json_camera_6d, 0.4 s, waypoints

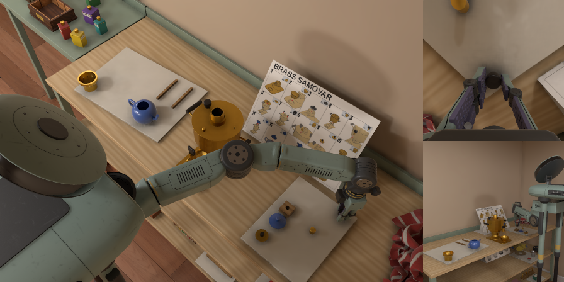R 433 234 1395, 1 58 81, -12 -81 58, 26. Base. Camera 1311, -1 -58 -81
{"arm": {"position": [0.433, 0.234, 1.395], "rotation": [-0.993, 0.099, -0.064, -0.118, -0.805, 0.581], "gripper": 0.026}, "base": [0.000, 0.000, 0.000]}

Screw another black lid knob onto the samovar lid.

{"arm": {"position": [0.346, 0.140, 1.356], "rotation": [-0.850, 0.434, -0.298, -0.526, -0.687, 0.501], "gripper": 0.000}, "base": [0.000, 0.000, 0.000]}
